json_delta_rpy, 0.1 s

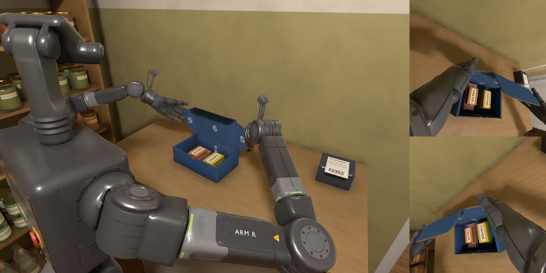R 534 -80 1060, -4 94 -33, 86 -14 -49, 29, tips 57 104 74, 27 141 100, 5 153 102, -18 146 96, -40 123 85. L 525 168 1060, 3 -94 -34, -85 -20 48, 29, tips 56 -104 75, 26 -141 100, 4 -154 102, -18 -145 98, -40 -123 85. Base. Camera -101 -500 1469, 66 57 -49, 66 -75 1

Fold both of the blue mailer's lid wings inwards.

{"right": {"position": {"x": -7.2, "y": 2.7, "z": -2.0}, "index": {"index_x": -0.1, "index_y": 1.2, "index_z": -1.1}}, "left": {"position": {"x": -6.8, "y": -2.7, "z": -2.3}, "index": {"index_x": 0.1, "index_y": -0.7, "index_z": -1.6}}}
